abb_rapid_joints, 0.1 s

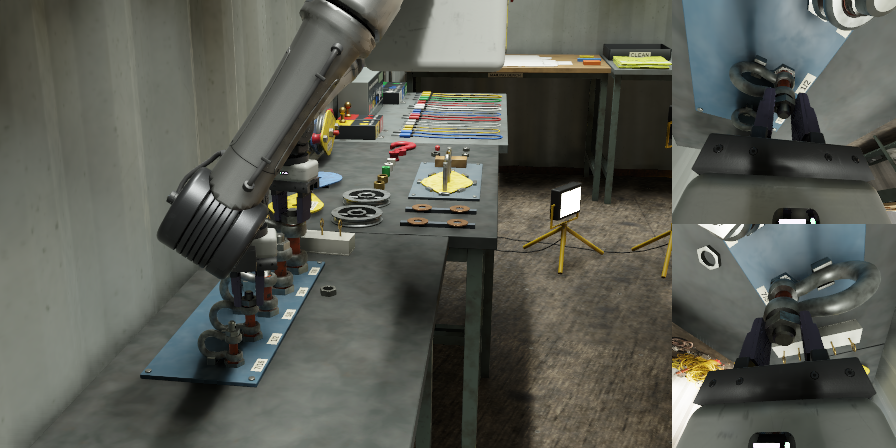R joints 39 61 -90 120 44 -67 -6, 295 -281 125, -1 0 -100, 97 -25 -1, 38. L joints 32 22 -86 104 34 -85 7, 295 25 83, 0 -1 -100, -97 -26 0, 23. Torso joints 761. Base. Camera -77 1221 597, 18 -94 -31, -98 -18 -2
T_ROB_R: MoveAbsJ [39.5,60.8,-90.1,120.2,44.0,-66.7,-6.5], vmax, fine, tool0;
T_ROB_R: g_MoveTo 37.6;
T_ROB_L: MoveAbsJ [32.2,21.7,-85.6,103.8,34.0,-85.1,7.0], vmax, fine, tool0;
T_ROB_L: g_MoveTo 23.3;
Set_torso [761.0];
Set_base [0.0,0.0,0.0];

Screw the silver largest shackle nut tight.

T_ROB_R: MoveAbsJ [35.3,60.9,-85.3,120.1,43.4,-68.0,21.3], vmax, fine, tool0;
T_ROB_R: g_MoveTo 0.4;
T_ROB_L: MoveAbsJ [38.6,21.5,-93.6,103.6,37.9,-81.6,-17.0], vmax, fine, tool0;
T_ROB_L: g_MoveTo 0.3;
Set_base [0.0,0.1,0.0];
